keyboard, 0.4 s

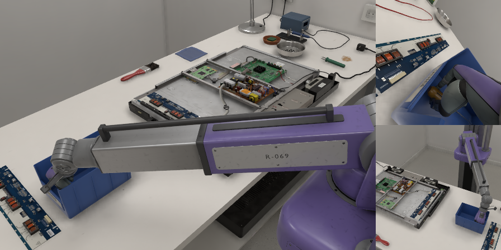R -382 773 711, 16 99 7, -81 9 59, 5, tips 15 28 122, 16 63 122, 7 33 80, -8 30 73, -17 32 64. Camera 1596, -1 59 80, 100 2 0

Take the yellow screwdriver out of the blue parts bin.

> r5 i1 x5 thumb -1 -5 2 index -1 6 1 middle 0 -1 -5 ring 0 -1 -4 little -1 -1 -4
